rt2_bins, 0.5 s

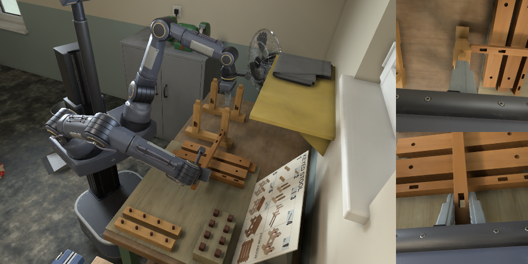R 562 108 91, -26 69 -68, 94 35 0, 20. L 454 399 254, 10 4 -99, 34 -94 0, 0. Base. Camera 1048 -514 928, -50 60 -62, 74 67 5

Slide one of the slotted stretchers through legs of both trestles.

0 126 135 129 128 128 128 255 129 128 115 128 128 128 255 128 128 128
